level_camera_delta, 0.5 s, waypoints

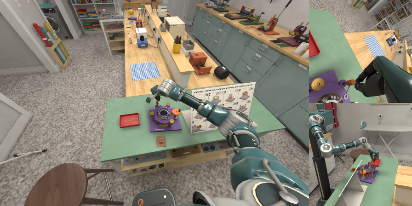R 19 569 509, 17 98 12, -56 -1 83, 0, tips 14 39 125, 17 49 125, 6 44 71, -10 41 63, -21 40 57. Base. Head -10 50. Camera 730, 0 77 64, 100 0 0

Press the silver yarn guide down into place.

R500509499t500503499i500502500m500500502r500500502l500500502 B500500500 E500500
